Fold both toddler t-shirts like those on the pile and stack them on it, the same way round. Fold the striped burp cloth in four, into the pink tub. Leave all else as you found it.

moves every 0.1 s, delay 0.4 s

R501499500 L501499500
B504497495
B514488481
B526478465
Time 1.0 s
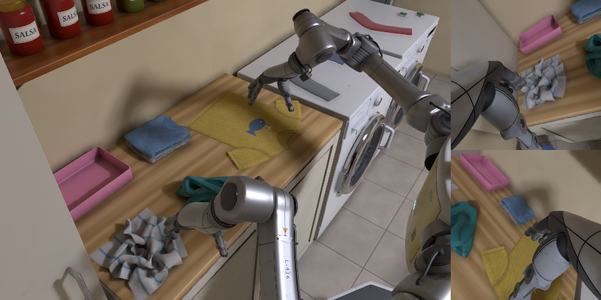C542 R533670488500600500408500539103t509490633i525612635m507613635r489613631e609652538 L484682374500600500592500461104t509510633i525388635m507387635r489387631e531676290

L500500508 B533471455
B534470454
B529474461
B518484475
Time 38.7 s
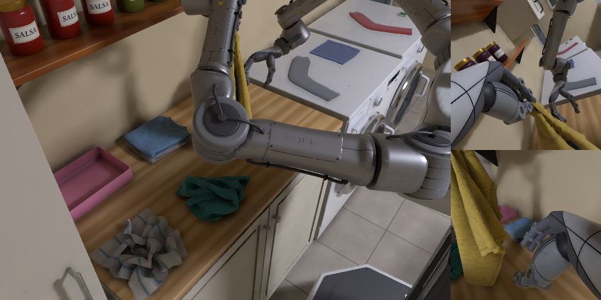C542 R525683540482572433402488514047t513519634i525583636m507583635r489584632e616590555 L502617505512593535471537412000t519448631i528437637m507438636r489446631e498612385

R485498490492500497500 Lt503472483
R488498492493501497500 Lt503472483
Lt503472483
R500499498 Lt503472483
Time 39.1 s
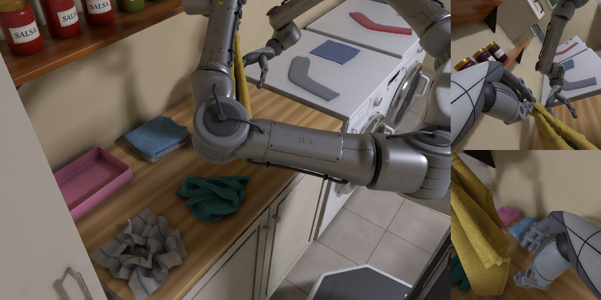C542 R519681537486564425401495515046t513520634i525582636m507582635r489583632e610593553 L502617505512593535471537412000t519448631i528437637m507438636r489446631e498612385

Lt503472483
Lt503472484
Lt503472484
Lt503472483
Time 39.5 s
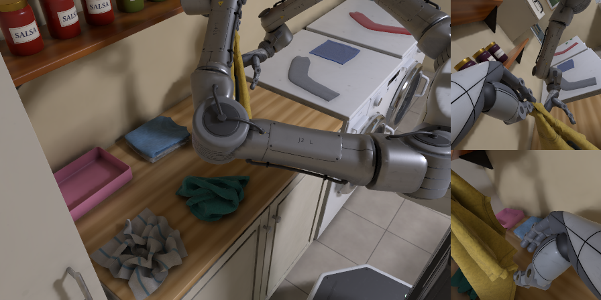C542 R514681534488557419401501515044t514520634i525581636m507581635r489582632e605596551 L502617505512593535471537412000t519448631i528437637m507438636r489446631e498612385

Lt503472483i493525488
Lt503472483
Lt503472483
Lt503472483
Lt503472483
Lt503472483i494526488
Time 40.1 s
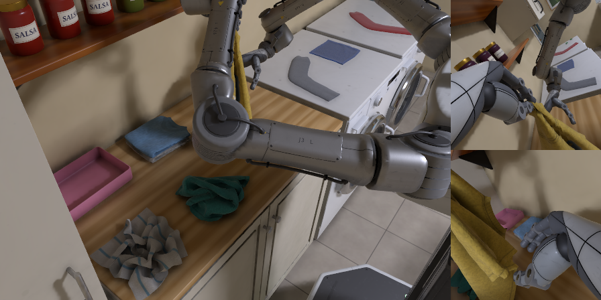C542 R514681534488558419401500515044t514520634i525581636m507581635r489582632e605596551 L502617505512593535471537412000t519448631i527437637m507438636r489446631e498612385

Lt503472483
R501499496r500499500 Lt503472484
R501499489 Lt503472484
R502499483t500501500i500499500m500499500 Lt503472483
R502499481 Lt503471483
R502499482 Lt503471483
R501499483t500501500r500499500 Lt503471483
R501500484i500499500m500499500 Lt503472483
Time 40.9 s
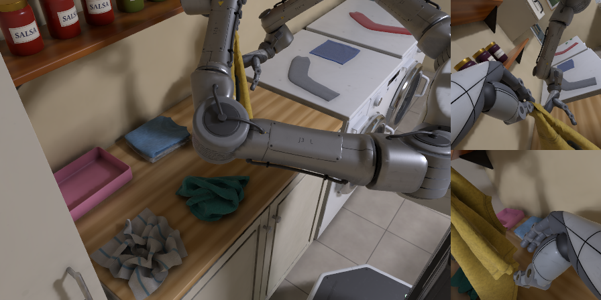C542 R514681532488557419401500515044t514520634i525581636m507581635r489581632e605595551 L502617505512593535470537412000t519448631i526436637m507438636r489446631e498612385

R502500486 Lt503472483
R502499487t500501500r500499500 Lt503471483
R501499489 Lt503471483
R501499491t500501500i500499500 Lt503471483
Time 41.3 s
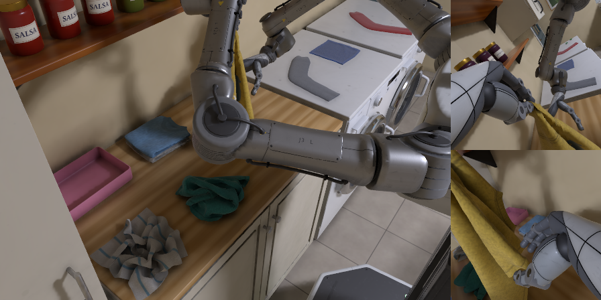C542 R514681524487558419401500516043t514521634i525580636m507580635r489581632e605594550 L502617505512593535470537412000t519448631i526436637m507438636r489446631e498612385

R501499494m500499500 Lt503472483
R501499496 Lt503472483
Lt503471483
Lt503471483
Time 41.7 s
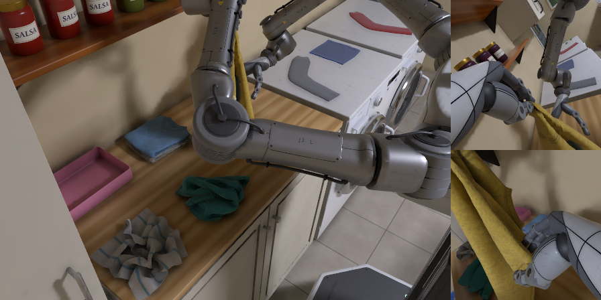C542 R515681519487558419401500516041t514522634i525579635m507579635r489580632e605593550 L502617505512593535470537412000t519448631i526436637m507438636r489446631e498612385

Rt500503500i500498500m500498500r500497500 Lt503471483
Rt500505499i500497500m500499500r500494500 Lt503472483
Rt500501500i500499500r500499500 Lt503472483
Rt500501500m500499500r500500499 Lt503471483
Rt500501500i500498500m500497500r500499500 Lt503471483
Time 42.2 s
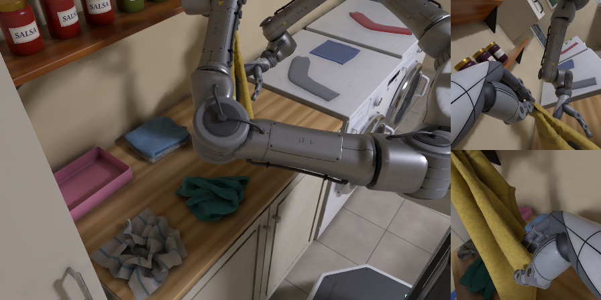C542 R515681517487558419401500515040t514522634i525578635m506578635r489580632e605593550 L502617505512593535470537412000t519448631i526436637m507438636r489446631e498612385

Rt500504500i500497500m500499500r500495500 Lt503471483
Rt500501500i500499500r500499500 Lt503472483
Rt500503500i500498500m500499500r500498500 Lt503472483
Rt501509498i500495499m500496499r500496500 Lt503471483
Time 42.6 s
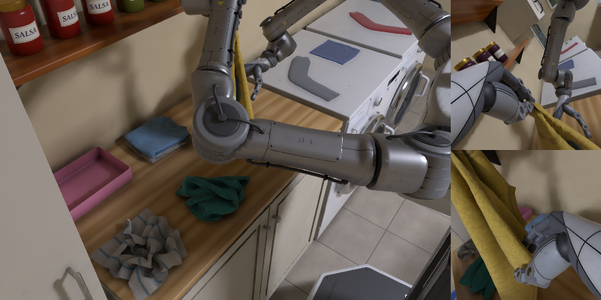C542 R515681517488558419401500515035t514525634i525577635m506577635r489577631e605593550 L502617505512593535470537412000t519448631i526436637m507438636r489446631e498612385

Rt500502500i500498500m500498500r500499500 Lt503471483
Rt500501500i500499500r500498500 Lt503471483
Rt499496501i500501501m500499501r500502500 Lt503472483
Rt500500501i500498500m500498500r500499500 Lt503472483
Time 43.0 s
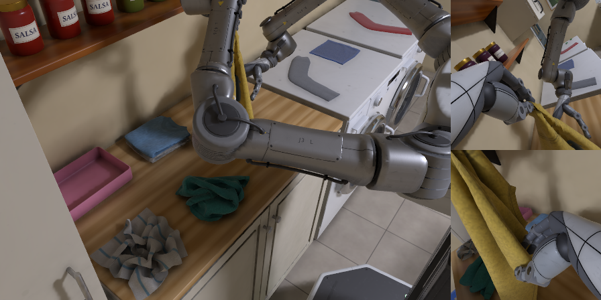C542 R515681517488558419401500515029t515528634i525574635m506575635r489573631e605593550 L502617505512593535470537412000t519448631i526436637m507438636r489446631e498612385

Rt500502500m500499500r500497500 Lt503471483
Rt501513497i499492498m500496499r500494500 Lt503471483
Rt502520494i499489497m500494498r500495500 Lt503471483
Rt502522492i499488496m500493497 Lt503472483
Rt501513495m500495498r500497500 Lt503472483
Rt500514494i499491497m500495499 Lt503471483
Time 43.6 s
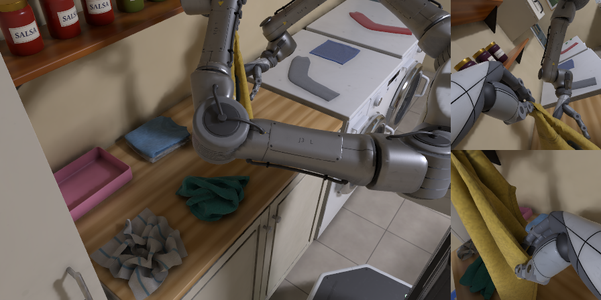C542 R515681517488558419401500515022t515532634i525570635m506572635r489570631e605593550 L502617505512593535470537412000t519448631i526436637m507438636r489446631e498612385

Rt500513494r500498500 Lt503471483
Rt501521490i498486495m500495499r500498500 Lt503471483
Rt502523488i498483493m500494498r500497500 Lt503472483
Rt502524488 Lt503472483
